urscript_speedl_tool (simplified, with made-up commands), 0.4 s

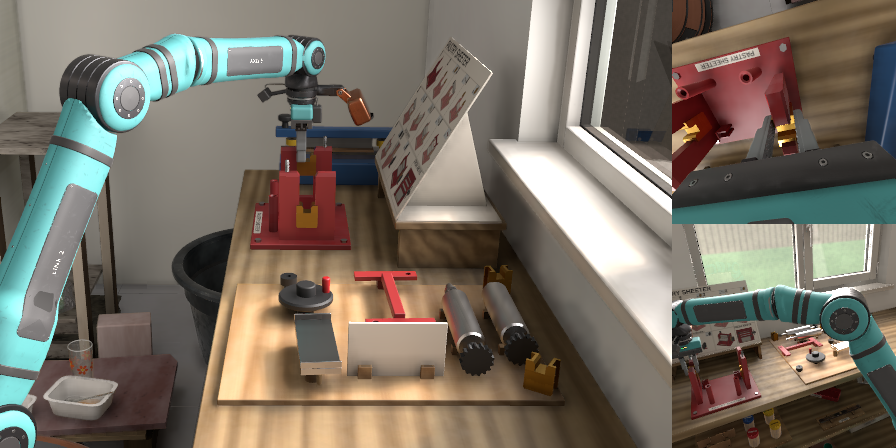R -66 538 1876, 0 100 0, -5 0 100, 27. Base. Camera 1459, 1 35 94, 100 -2 0

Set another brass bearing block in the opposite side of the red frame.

speedl(in_tool([0.000, 0.000, 0.090, 0.00, 0.00, 0.00]), a=5)
rq_move(255)
set_base([0.000, 0.000, 0.000])
